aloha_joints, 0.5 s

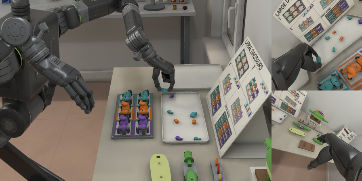R joints 105 90 -58 121 -87 94 -149, 356 -398 312, 0 0 -100, 100 0 0, 96, tips 15 -12 123, 21 106 124, 4 106 125, -13 107 122, -28 104 102. L joints 107 49 -114 119 50 -67 87, 492 187 74, 1 0 -100, -100 -7 -1, 12, tips 15 -28 125, 15 -66 125, 6 -44 70, -10 -40 63, -21 -39 57. Torso joints 239. Base. Camera 779 -1266 827, -24 86 -46, 97 25 -4
[1.865, 0.856, -1.983, 2.085, 0.874, -1.161, 1.517, 0.12, 0.015, -0.028, 0.125, 0.015, -0.066, 0.125, 0.006, -0.044, 0.070, -0.010, -0.040, 0.063, -0.021, -0.039, 0.057, 1.830, 1.573, -1.012, 2.112, -1.525, 1.640, -2.600, 1.00, 0.015, -0.012, 0.123, 0.021, 0.106, 0.124, 0.004, 0.106, 0.125, -0.013, 0.107, 0.122, -0.028, 0.104, 0.102, 0.239, 0.000, 0.000, 0.000]

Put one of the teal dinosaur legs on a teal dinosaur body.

[1.923, 1.130, -2.063, 2.398, 0.802, -1.061, 1.342, 0.08, 0.015, -0.031, 0.124, 0.015, -0.064, 0.125, 0.006, -0.044, 0.071, -0.010, -0.040, 0.064, -0.021, -0.039, 0.057, 1.835, 1.570, -1.007, 2.108, -1.523, 1.648, -2.600, 1.00, 0.015, -0.012, 0.123, 0.021, 0.106, 0.124, 0.004, 0.106, 0.125, -0.013, 0.107, 0.122, -0.028, 0.104, 0.102, 0.237, 0.000, 0.000, 0.000]
